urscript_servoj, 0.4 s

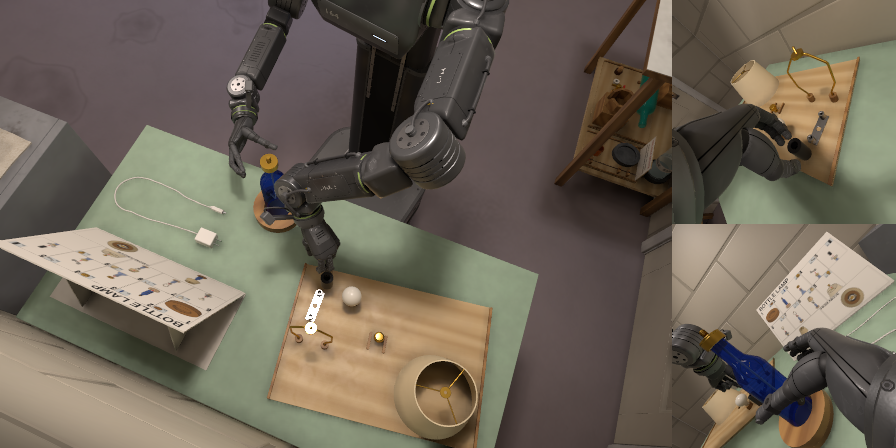R joints -23 16 -8 109 112 -28 -14, 397 -88 142, 23 97 -3, 97 -23 0, 81, tips 13 -9 104, 18 87 105, 3 88 105, -10 88 102, -24 86 87. L joints 94 17 -133 94 67 -78 158, 519 163 115, 9 -3 -100, -33 -94 0, 28, tips 13 -19 104, 20 -60 105, 5 -59 105, -8 -34 56, -18 -33 50. Torso joints 783. Base. Camera 789 371 1126, -33 -20 -92, -56 83 2
servoj([-0.4044, 0.2826, -0.1351, 1.8949, 1.9571, -0.4871, -0.2430]) # right
rq_move(0) # right
set_thumb([0.013, -0.009, 0.104]) # right
set_index([0.018, 0.087, 0.105]) # right
set_middle([0.003, 0.088, 0.105]) # right
set_ring([-0.010, 0.088, 0.102]) # right
set_little([-0.024, 0.086, 0.087]) # right
servoj([1.6411, 0.3013, -2.3254, 1.6330, 1.1710, -1.3691, 2.7605]) # left
rq_move(166) # left
set_thumb([0.013, -0.019, 0.104]) # left
set_index([0.020, -0.060, 0.105]) # left
set_middle([0.005, -0.059, 0.105]) # left
set_ring([-0.008, -0.034, 0.056]) # left
set_little([-0.018, -0.033, 0.050]) # left
set_torso([0.783])
set_base([0.000, 0.000, 0.0000])

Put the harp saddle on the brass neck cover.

servoj([-0.4059, 0.2873, -0.1370, 1.9027, 1.9541, -0.4824, -0.2357]) # right
set_thumb([0.013, -0.009, 0.105]) # right
set_middle([0.003, 0.089, 0.105]) # right
set_ring([-0.011, 0.088, 0.102]) # right
servoj([1.5222, 0.2801, -2.2994, 1.3340, 1.3279, -1.3898, 2.6607]) # left
rq_move(165) # left
set_torso([0.782])
